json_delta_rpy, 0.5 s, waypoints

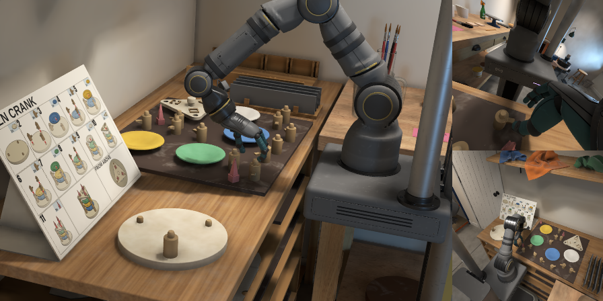R 328 61 956, -10 -36 -93, -96 28 0, 39, tips 13 13 104, 18 65 106, 4 65 105. Base. Camera -5 1542 1589, 24 -89 -39, -96 -28 6

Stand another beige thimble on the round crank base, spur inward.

{"arm": {"position": {"x": 2.8, "y": -17.5, "z": -0.9}, "rotation": {"roll": -2.2, "pitch": 0.6, "yaw": 4.2}, "grip": 0.49, "thumb": {"thumb_x": -0.1, "thumb_y": 0.3, "thumb_z": 0.0}, "index": {"index_x": 0.0, "index_y": 0.2, "index_z": 0.0}, "middle": {"middle_x": 0.0, "middle_y": -0.2, "middle_z": 0.0}}, "base": {"forward": 0.2, "left": -0.1, "turn_left": 0.0}}
